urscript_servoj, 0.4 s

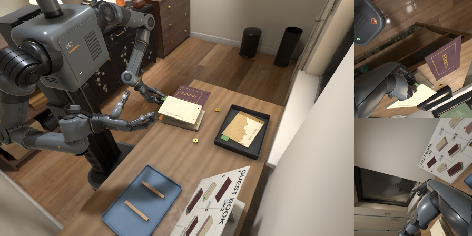R joints -33 22 8 134 -89 33 -127, 430 -171 363, 41 89 21, 87 -32 -38, 96, tips 17 -13 122, 29 106 123, 6 107 125, -18 107 121. L joints 27 67 -109 123 -50 -73 -52, 354 186 81, 100 -5 5, -5 5 100, 0, tips 19 -49 120, 25 -64 124, 6 -65 123, -14 -43 56. Torso joints 743. Camera 716 -585 812, -24 64 -73, 95 30 -5
servoj([-0.5743, 0.3867, 0.1335, 2.3392, -1.5599, 0.5828, -2.2215]) # right
rq_move(0) # right
set_thumb([0.017, -0.013, 0.122]) # right
set_index([0.029, 0.106, 0.123]) # right
set_middle([0.006, 0.107, 0.125]) # right
set_ring([-0.018, 0.107, 0.121]) # right
servoj([0.4699, 1.1682, -1.9012, 2.1453, -0.8702, -1.2744, -0.9158]) # left
rq_move(255) # left
set_thumb([0.019, -0.049, 0.120]) # left
set_index([0.025, -0.064, 0.124]) # left
set_middle([0.006, -0.065, 0.123]) # left
set_ring([-0.014, -0.043, 0.056]) # left
set_torso([0.743])

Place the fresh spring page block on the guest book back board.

servoj([-0.5757, 0.3858, 0.1337, 2.3398, -1.5578, 0.5832, -2.2242]) # right
servoj([0.4893, 1.1545, -1.8781, 2.1161, -0.8407, -1.2448, -0.9178]) # left
set_thumb([0.025, -0.079, 0.100]) # left
set_index([0.023, -0.044, 0.116]) # left
set_middle([0.006, -0.052, 0.117]) # left
set_ring([-0.013, -0.043, 0.056]) # left
